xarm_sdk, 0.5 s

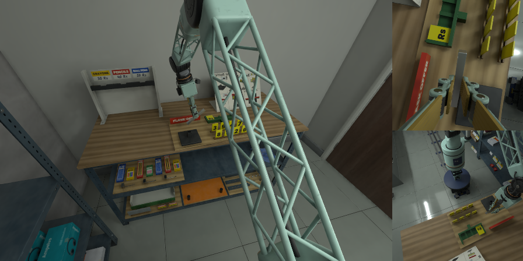R 927 -7 135, 1 -23 -97, -100 -9 1, 15. Base. Camera 63 190 710, 76 -18 -63, -23 -97 0
arm.set_servo_cartesian([927.3, -7.0, 134.9, 179.3, -13.4, -84.8])
arm.set_gripper_position(70)
base.move(0.0, 0.0, 0.0)

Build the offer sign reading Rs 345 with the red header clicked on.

arm.set_servo_cartesian([896.5, 20.6, 161.1, 178.8, -35.4, -85.5])
arm.set_gripper_position(0)
base.move(0.1, 0.0, 0.0)
